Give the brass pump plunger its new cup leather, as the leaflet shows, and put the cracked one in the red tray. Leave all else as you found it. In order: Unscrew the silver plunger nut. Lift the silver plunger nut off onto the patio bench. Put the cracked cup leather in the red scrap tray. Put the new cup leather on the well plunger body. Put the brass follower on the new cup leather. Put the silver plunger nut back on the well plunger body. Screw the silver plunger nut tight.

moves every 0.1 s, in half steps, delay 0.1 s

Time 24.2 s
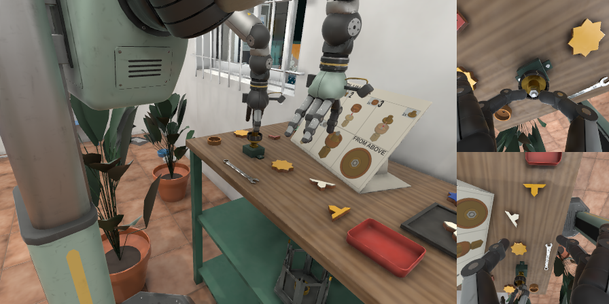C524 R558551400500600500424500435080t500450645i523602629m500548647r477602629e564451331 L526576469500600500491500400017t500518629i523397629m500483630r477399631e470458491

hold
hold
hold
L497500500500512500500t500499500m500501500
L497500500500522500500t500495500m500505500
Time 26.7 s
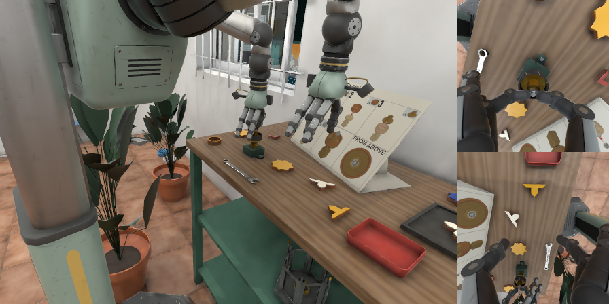C524 R558551400500600500424500435080t500450645i523602629m500548647r477602629e564451331 L526576468500600500546500589008t500514629i523411639m500489630r477413640e466474499

L497502500499390502500t500489494i500507504m500516491r500504502
L497502500500392500500e507502495
L496502502500390500500t500489493m500517490r500504502e500498500
L497502500500390500500i500505502m500518489r500504502e501494498
L497502500498390499500i500505502m500517490
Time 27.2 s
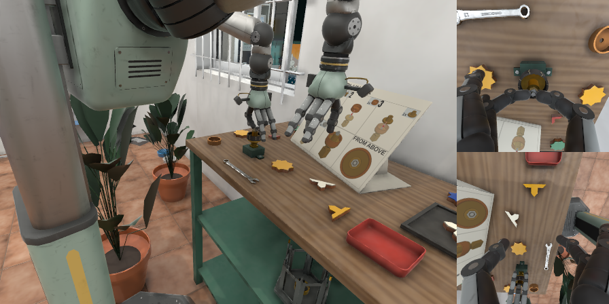C524 R558551400500600500424500435080t500450645i523602629m500548647r477602629e564452331 L527575468500600500446500584008t500514629i523417642m500488630r477418643e466475499

L496502502500390500500i500504502r500503502e504504498
L496502502500390500500e501498498
L497502500500396500500t500490494e501494498
L497502500498418499500m500516491
L497502500500446500500m500516490r500501500e503508500
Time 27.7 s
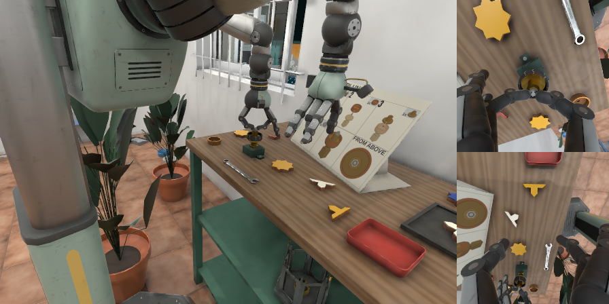C524 R558551400500600500424500435080t500450645i523602629m500548647r477602629e564452331 L527575468500600500400500495007t500514629i523421645m500489630r477421645e466474499

L497502500500472500500i500501500m500516491
L497502500
hold
hold
L497498500500500500500
hold
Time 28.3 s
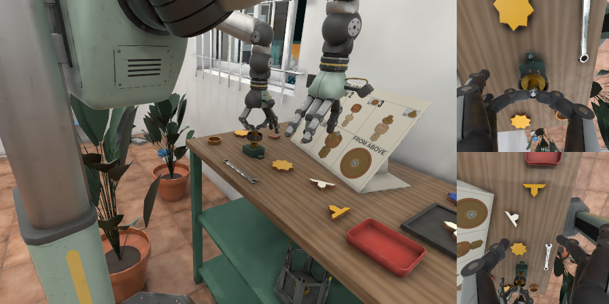C524 R558551400500600500424500435080t500450645i523602629m500548647r477602629e564451331 L527575468500600500405500470007t500514629i523423645m500489630r477423645e466475500

hold
hold
L497500500500504500500t500494497m500509495
L497502500500508500500t500499499m500502499
L497502500500514500500t500501500m500499500
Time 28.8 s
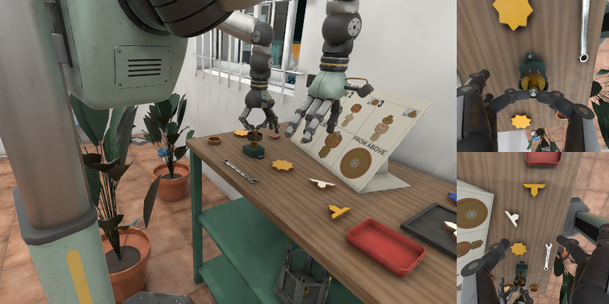C524 R558551400500600500424500435080t500450645i523602629m500548647r477602629e564451331 L527575468500600500404500471007t500514629i523423645m500489630r477423645e466475500

L497502500498526499500
L496502499498560499500t500502500m500498500
L497500497500592500500e509480489
L497500497500606500500t500505500i500497499m500495500r500497499
L497498497501608498500e509470486
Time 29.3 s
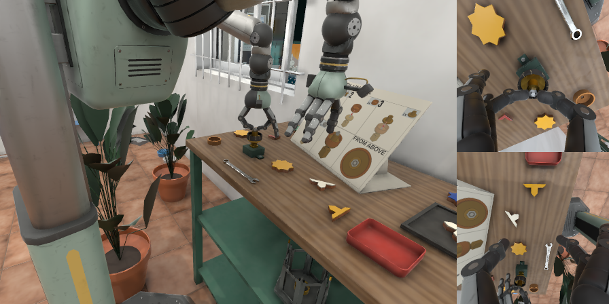C524 R558551400500600500424500435080t500450645i523602629m500548647r477602629e564451331 L527576468500600500403500525011t500516629i523423645m500487630r477422645e466472499

L497498497501608498500t500502500
L497498500500608500500i500489494m500499500r500489494
L497498500500608500500i500486492r500486492e508470483
L497498500500606500500i500487492r500487491
L496498499500608500500i500488492r500488491
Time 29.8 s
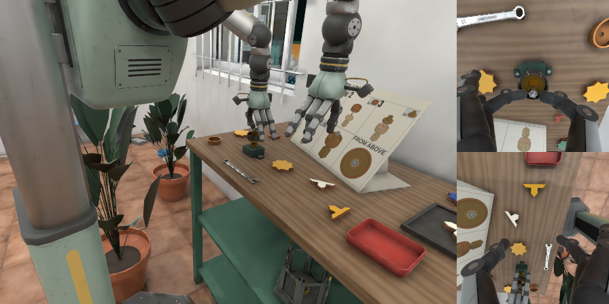C524 R558551400500600500424500435080t500450645i523602629m500548647r477602629e564451331 L527576468500600500472500596018t500519629i523410638m500483630r477409638e468464495

L496498499500608500500i500490493r500491493
L496498499500608500500r500493495e505488491
L497498500500608500500e500502500
L496498502500606500500i500498498e499502502
L496498502500606500500e499500502
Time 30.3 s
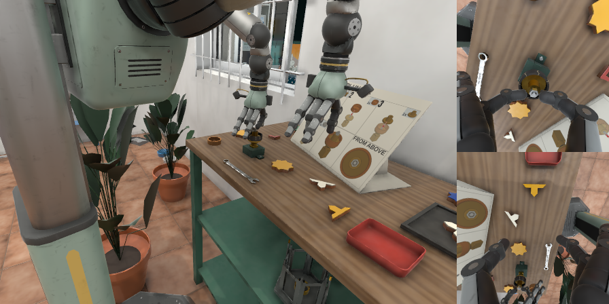C524 R558551400500600500424500435080t500450645i523602629m500548647r477602629e564451331 L526576468500600500568500573018t500519629i523400631m500483630r477398630e469460492

R497498500 L496498502500606500500i500497497e502504501
L497500500500608500500
L499500502501608498500r500500499e500502500
L497498500501608498500e500508503
L497498500500608500500r500499499e502506501
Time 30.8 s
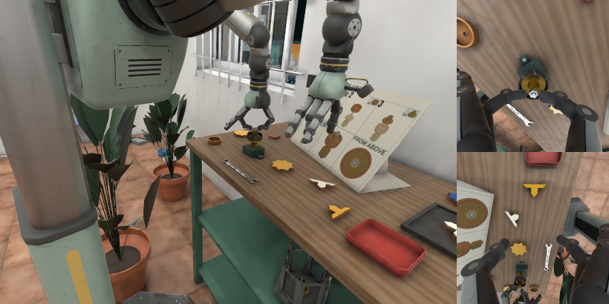C524 R558551400500600500424500435080t500450645i523602629m500548647r477602629e564451331 L526576468500600500598500480018t500519629i523400631m500483630r477399630e469459492

L497498503500608500500e500500500
L497500500500606500500e503500497
L497498500500608500500e501500498
L498498499500608500500e500506503
L499498502500604500500e503506500
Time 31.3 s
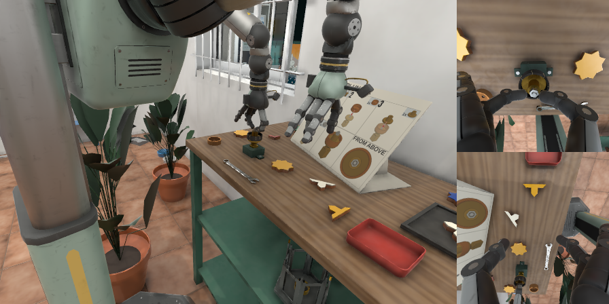C524 R558551400500600500424500435080t500450645i523602629m500548647r477602629e564451331 L526576469500600500533500406018t500519629i523400631m500483630r477397629e469459492

L499498502500582500500
L497498500500554500500
L497498497500528500500
hold
hold
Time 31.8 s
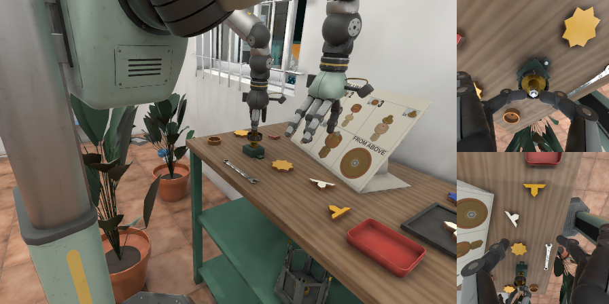C524 R558551400500600500424500435080t500450645i523602629m500548647r477602629e564451331 L527576469500600500478500402018t500518629i523400631m500483630r477397629e470458491

hold
L497498500498496499500t500497500i500498498m500503500
L497498500498494499500t500495500m500505500
L497498500500494500500
L497500500501492498500t500496500m500505500
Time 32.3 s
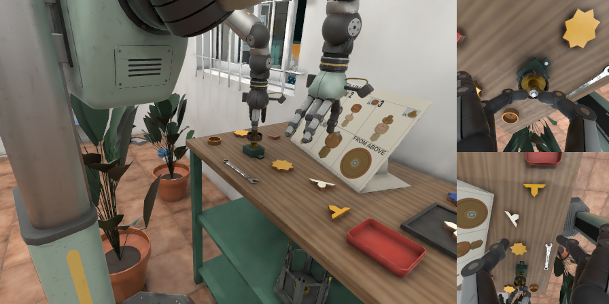C524 R558551400500600500424500435080t500450645i523602629m500548647r477602629e564451331 L526576469500600499481500402012t500516629i523400632m500486630r477397629e469458492

L497500500501486498500t500500499m500502499
L497498500500474500500t500499499i500499499m500504498r500503503
L497500500500442500500t500498499m500505498r500505504
L496500499500410500500t500497499i500500499r500504503
L494500501500394500500m500505498r500503502
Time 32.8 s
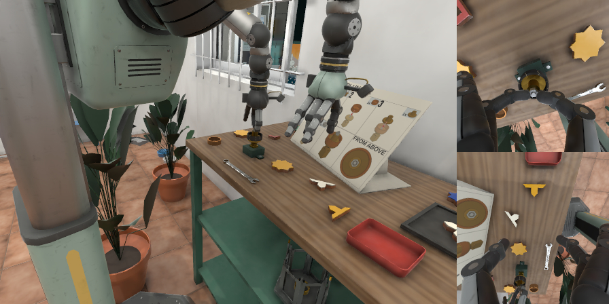C524 R558551400500600500424500435080t500450645i523602629m500548647r477602629e564451331 L526576469500600500516500401008t500515628i523402633m500489630r477401632e469460493

L496500499500392500500t500496498i500499499m500506497r500503502
L496500499500394500500t500495498i500498499m500507497r500504503
L496500499500392500500i500498499m500508496r500504503
L496500499500392500500t500494497i500499499r500504503
L496500499498394499500t500493497m500510495e497524507
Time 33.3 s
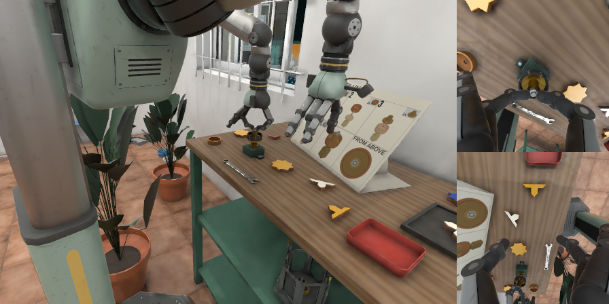C524 R558551400500600500424500435080t500450645i523602629m500548647r477602629e564451331 L526575468500600500588500453008t500515629i523403634m500489630r477405635e467469498

L496502499498394499500t500493496i500501500r500503502
L496502499500394500500m500511494r500503502
L496502499499392502500t500492496i500499499m500512494r500504503e503514500
L497502500499392502500i500498499m500513493r500504503
L497502500500392500500t500491495i500498499m500513492r500504502e504498495
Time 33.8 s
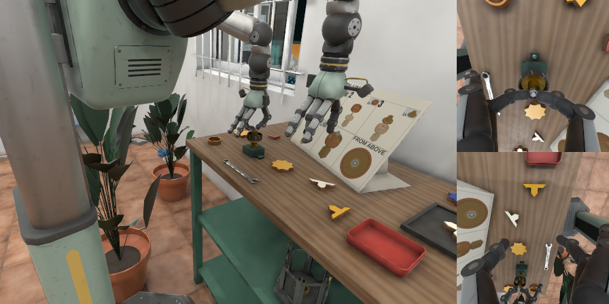C524 R558551400500600500424500435080t500450645i523602629m500548647r477602629e564451331 L526575468500600500580500559008t500514629i523409638m500489630r477410639e465474500

L497502500500392500500m500514492r500503502
L497500500500392500500t500490494i500501500m500515491r500503502e504496495
L497500500500392500500i500501501m500516491r500504502
L497502500500394500500e505502497
L497502500498394499500t500489493i500499499m500517489r500503501e504504498
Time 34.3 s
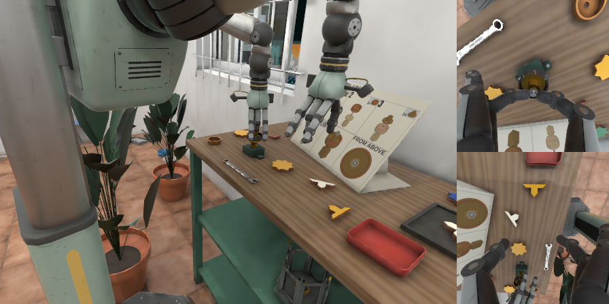C524 R558551400500600500424500435080t500450645i523602629m500548647r477602629e564452331 L527575468500600500490500600008t500514629i523410640m500489630r477416642e466475499

L497502500498394499500i500500499m500518489r500503502e500500500
L497500500500392500500m500517489r500504502e500502500
L497500500500394500500i500499499e501502498
L497502500500394500500e503506500
L496500502500392500500e500500500
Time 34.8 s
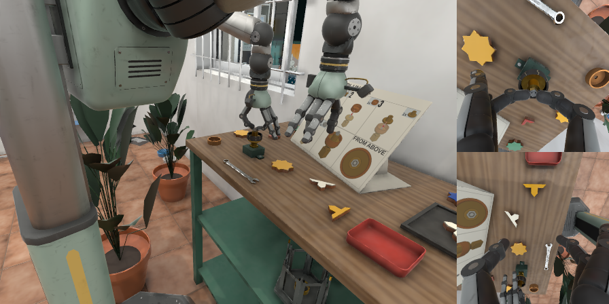C524 R558551400500600500424500435080t500450645i523602629m500548647r477602629e564451331 L527575468500600501410500544008t500514629i523415643m500489630r477421645e466474499

L496500502498396499500e501500498
L496500502498418499500
L497502500500446500500
L497502500500472500500
hold
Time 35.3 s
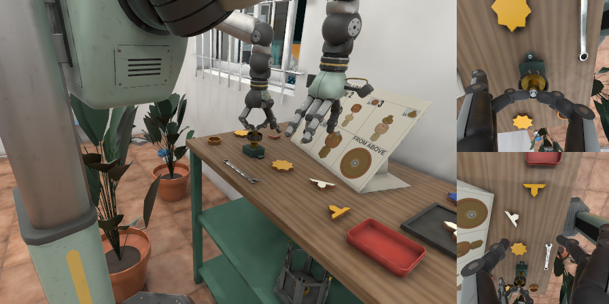C524 R558551400500600500424500435080t500450645i523602629m500548647r477602629e564451331 L527575468500600500404500471008t500514629i523416643m500489630r477421645e466476500

hold
L497498500500500500500
hold
hold
hold
L497500500500504500500t500491495m500515492r500501500
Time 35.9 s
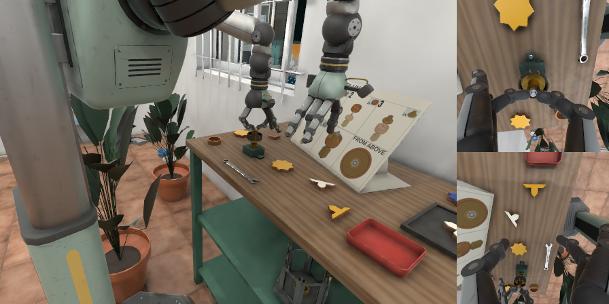C524 R558551400500600500424500435080t500450645i523602629m500548647r477602629e564451331 L527575468500600500405500469008t500514629i523416643m500489630r477421645e466476500

L497502500500508500500t500496498i500498499m500507497
L496502499500514500500t500501500i500499500m500500501r500499500
L496502499500526500500m500499500r500499500
L496502499500560500500
L497500500500592500500t500502500i500501500m500498500e508480491
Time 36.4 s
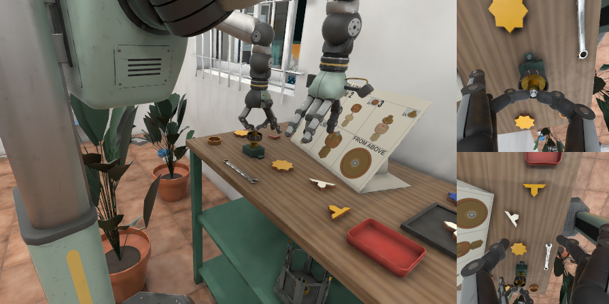C524 R558551400500600500424500435080t500450645i523602629m500548647r477602629e564451331 L527575468500600500402500481008t500515629i523416643m500488630r477421645e466475500

L497498500500606500500t500503500i500497498m500497500r500496498
L497498497498608499500t500505500i500498499m500495500e506470489
L497498497498608499500t500503500i500499500
L496498499501608498500t500501500i500493495m500498500r500490494
L494498501501606498500i500492495r500486492e507470485
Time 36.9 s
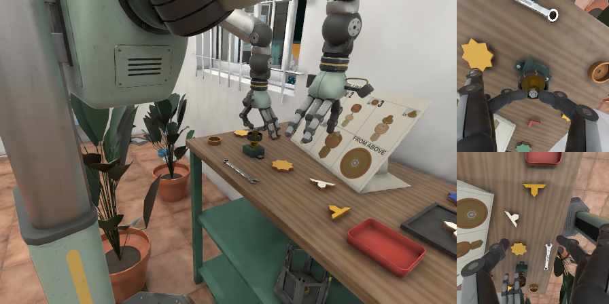C524 R558551400500600500424500435080t500450645i523602629m500548647r477602629e564451331 L527575468500600500428500570018t500519629i523413642m500483630r477418643e467468497

L497498500500608500500i500488491r500485490
L497498500500608500500r500489492
L496498499500608500500i500493495r500496496
L496498499500608500500i500495495r500496497
L496498502501608498500r500496497e506488489
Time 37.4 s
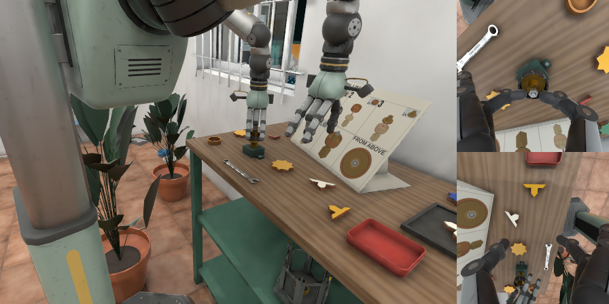C524 R558551400500600500424500435080t500450645i523602629m500548647r477602629e564451331 L526576468500600500523500597018t500519629i523401633m500483630r477401633e469461493

L496498502501608498500i500496496e500502500
L496498502500608500500i500498498e500502500
L496498502500608500500r500499499e503506500
L497498500500608500500e500506503
L497500500500606500500i500498498e503504500
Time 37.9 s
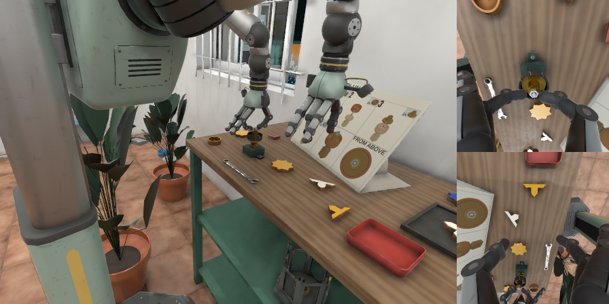C524 R558551400500600500424500435080t500450645i523602629m500548647r477602629e564451331 L526575468500600500595500530018t500519629i523402633m500483630r477399631e469459492

L499498502500606500500e500500500
L499498502501608498500e499502502
L497498500501608498500e501502498
L496498502500608500500e503506500
L497498500500608500500e505504497
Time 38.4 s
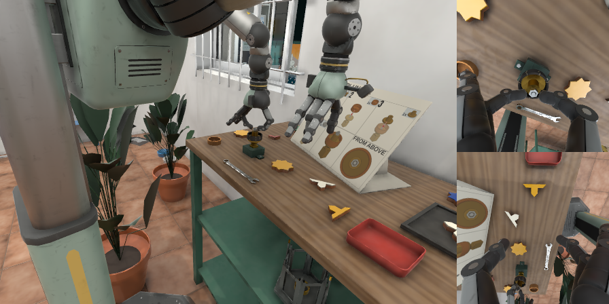C524 R558551400500600500424500435080t500450645i523602629m500548647r477602629e564451331 L526575468500600500575500434018t500519629i523404635m500483630r477399631e469459492

L497500500500606500500e503500497
L497500500500604500500
L498498499500582500500
L498496499500556500500
L497498500500528500500
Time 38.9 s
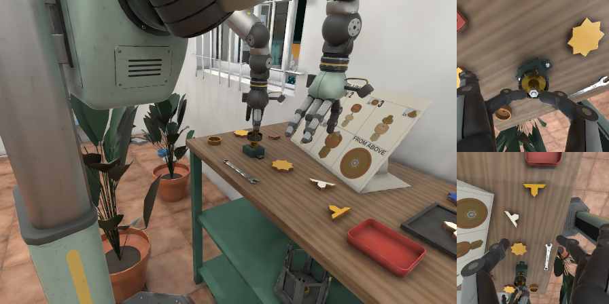C524 R558551400500600500424500435080t500450645i523602629m500548647r477602629e564451331 L526576469500600500490500400018t500519629i523404635m500483630r477399631e470457490

hold
hold
hold
L498498499498518499500t500499500i500493494m500502500
L498498499498532499500t500495500m500505500
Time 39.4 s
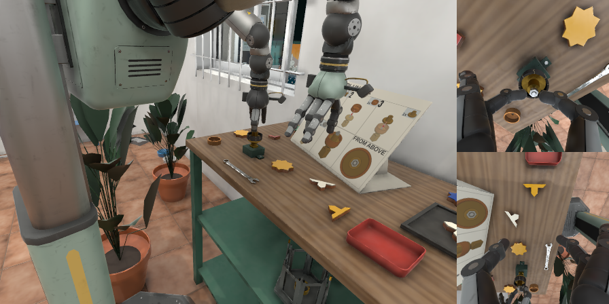C524 R558551400500600500424500435080t500450645i523602629m500548647r477602629e564451331 L526576469500600500478500402018t500519629i523404635m500483630r477399631e470456490

L497498500501522498500
L497500500501502498500m500505500
L497500500500488500500t500497500m500504500
L496498502500474500500t500500499m500503498r500499499
L496500502500440500500t500499498i500500499m500504497r500501500
